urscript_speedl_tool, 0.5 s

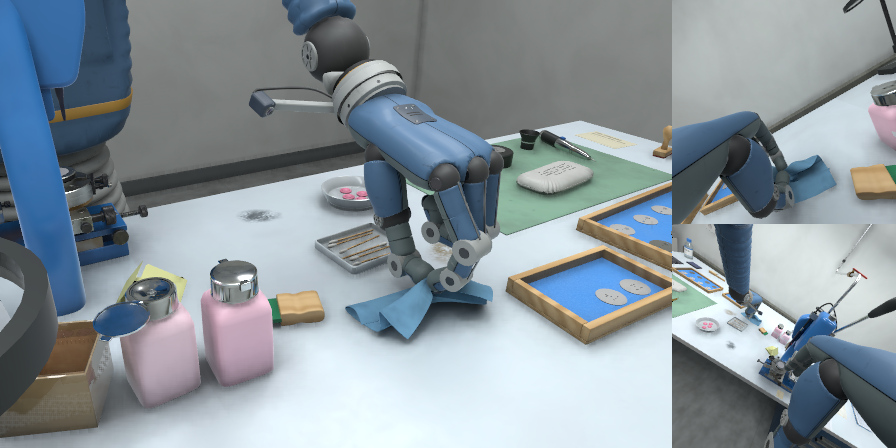R -443 92 782, 0 100 0, 55 0 -84, 154, tips 26 -17 196, 37 167 199, 7 168 200, -22 168 194. L 120 318 494, 19 94 -28, -59 34 73, 0, tips 30 -60 175, 34 -84 177, 11 -72 102, -19 -69 90. Camera 346, 1 44 90, 100 -3 0

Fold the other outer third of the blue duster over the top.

speedl(in_tool([0.000, 0.000, 0.000, 0.00, 0.00, 0.00]), a=5) # right
rq_move(0) # right
set_thumb([0.000, 0.000, 0.000]) # right
set_index([0.000, 0.000, 0.000]) # right
set_middle([0.000, 0.000, 0.000]) # right
set_ring([0.000, 0.000, 0.000]) # right
speedl(in_tool([-0.001, 0.015, 0.018, -0.22, -0.01, 0.00]), a=5) # left
rq_move(255) # left
set_thumb([0.000, 0.000, 0.000]) # left
set_index([0.000, 0.000, 0.000]) # left
set_middle([0.000, 0.000, 0.000]) # left
set_ring([0.000, 0.000, 0.000]) # left
